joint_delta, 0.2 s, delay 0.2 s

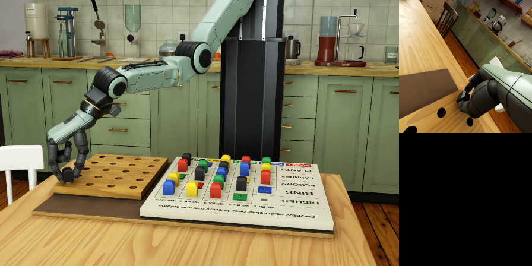R joints 25 42 47 -19 -56 33, 750 -363 63, 1 -1 -100, 61 -79 1, 7, tips 19 38 148, 21 77 150, 8 52 84, -13 49 74. Torso joints 648. Camera 1775 248 463, -94 -23 -25, -24 97 1

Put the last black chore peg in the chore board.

R485470639525401450493t501514496i502485496m500500495r500501496
